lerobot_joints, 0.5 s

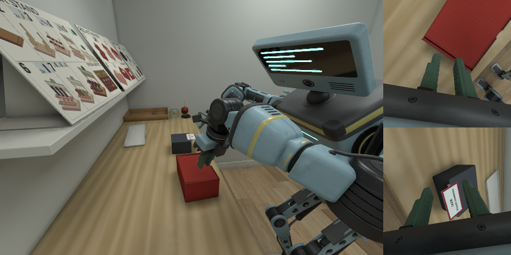R joints 148 65 -105 134 -119 69 -17, 527 -250 144, 69 8 -72, 72 3 69, 46. L joints 132 33 -81 95 -87 82 3, 582 96 161, 24 -26 -93, -86 -50 -8, 22. Torso joints 303. Base. Camera 663 584 478, -8 -93 -35, -100 9 -1
{"right_j1.pos": 147.7, "right_j2.pos": 64.5, "right_j3.pos": -105.0, "right_j4.pos": 133.6, "right_j5.pos": -118.5, "right_j6.pos": 68.6, "right_j7.pos": -17.2, "right_grip.pos": 42, "left_j1.pos": 132.2, "left_j2.pos": 32.5, "left_j3.pos": -81.4, "left_j4.pos": 95.0, "left_j5.pos": -87.4, "left_j6.pos": 82.3, "left_j7.pos": 3.2, "left_grip.pos": 20, "t1.pos": 302.9, "forward.pos": 0.0, "left.pos": 0.0, "turn_left.pos": 0.0}

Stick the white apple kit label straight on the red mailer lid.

{"right_j1.pos": 148.4, "right_j2.pos": 73.3, "right_j3.pos": -107.5, "right_j4.pos": 137.4, "right_j5.pos": -127.5, "right_j6.pos": 67.8, "right_j7.pos": -19.1, "right_grip.pos": 39, "left_j1.pos": 133.3, "left_j2.pos": 17.0, "left_j3.pos": -82.2, "left_j4.pos": 73.8, "left_j5.pos": -81.6, "left_j6.pos": 91.3, "left_j7.pos": -20.2, "left_grip.pos": 14, "t1.pos": 302.8, "forward.pos": 0.0, "left.pos": -0.2, "turn_left.pos": 0.0}
